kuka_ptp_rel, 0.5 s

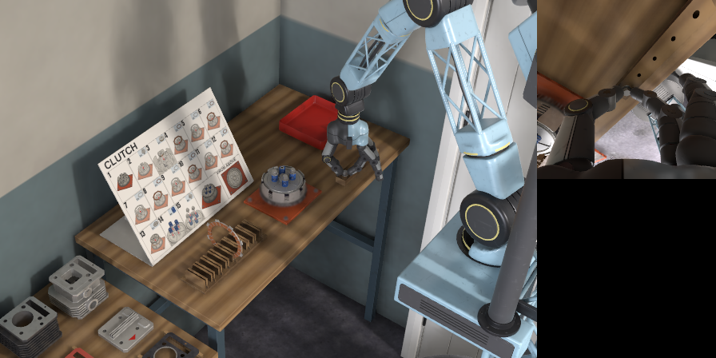R joints 10 27 -6 124 3 30 123, 561 -140 44, -2 -2 -100, -78 -63 2, 10, tips 0 -17 176, 30 94 176, 0 16 178, -30 94 176. Torso joints 487. Base. Camera -359 1367 1486, 48 -60 -65, -78 -63 1

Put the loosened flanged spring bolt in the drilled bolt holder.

PTP_REL {A1 -2.08, A2 -2.66, A3 -1.04, A4 -0.87, A5 0.16, A6 3.58, A7 3.85}
GRIP(15.5)
SET_thumb({thumb_x 0.0, thumb_y -3.5, thumb_z 0.1})
SET_index({index_x 0.0, index_y 8.5, index_z -4.4})
SET_middle({middle_x 0.0, middle_y 3.1, middle_z 0.4})
SET_ring({ring_x 0.0, ring_y 8.6, ring_z -4.5})
